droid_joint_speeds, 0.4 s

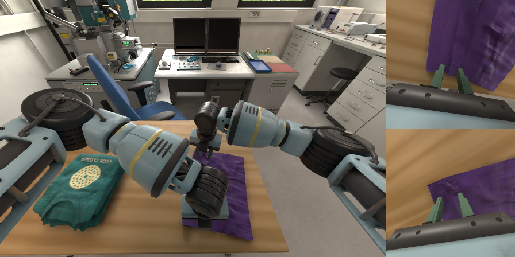R joints 101 17 -85 85 75 -89 -96, 523 -46 37, 0 0 -100, -28 -96 0, 36. L joints 118 4 -109 118 82 -73 -66, 300 -28 33, 0 1 -100, -2 -100 -1, 30. Torso joints 408. Base. Head 0 45. Camera 194 0 516, 71 0 -70, 0 -100 0

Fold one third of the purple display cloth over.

[-0.06, 0.03, -0.05, -0.02, -0.04, 0.17, -0.03, 0.68, -0.05, -0.07, -0.07, -0.13, 0.00, -0.03, -0.05, 0.73, 0.002, 0.000, 0.000, 0.000, 0.00, 0.00]
